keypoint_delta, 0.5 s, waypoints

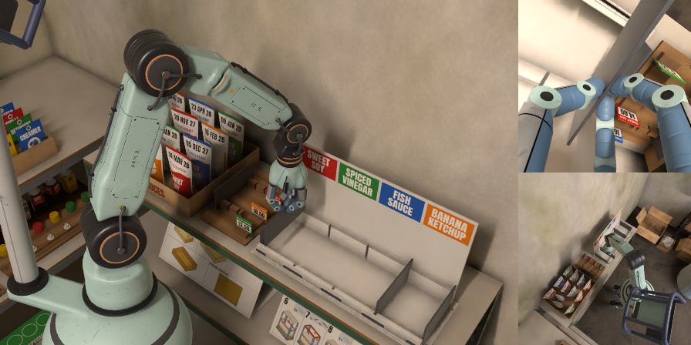R 62 984 1041, -1 100 1, -77 -2 63, 6, tips 0 -8 146, 10 7 145, -10 7 146. Base. Camera 1146, 0 64 77, 100 1 0

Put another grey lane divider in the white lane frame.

R590500421495500502505500494t500512494i498494498m502493498 B500500500
